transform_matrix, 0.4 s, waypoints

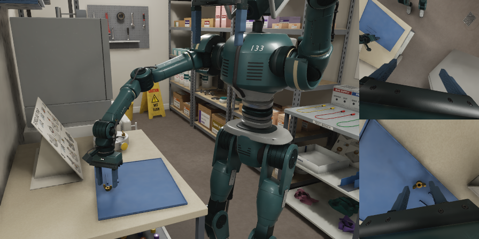R 578 -247 37, 1 0 -100, 48 -88 0, 50. L 520 190 564, 0 0 -100, 0 100 0, 110. Base. Camera 1070 621 594, -67 -67 -31, -71 71 0
right matrix: 0.878 0.479 0.010 0.578 0.479 -0.878 0.000 -0.247 0.009 0.005 -1.000 0.037; gripper: 0.050
left matrix: -1.000 -0.001 0.002 0.520 -0.001 1.000 0.000 0.190 -0.002 0.000 -1.000 0.564; gripper: 0.110
base: 0.000 0.000 0.000

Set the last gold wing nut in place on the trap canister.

right matrix: 0.873 0.487 0.011 0.578 0.487 -0.873 0.001 -0.248 0.010 0.005 -1.000 0.028
left matrix: -1.000 0.000 0.002 0.520 0.000 1.000 0.001 0.190 -0.002 0.001 -1.000 0.564
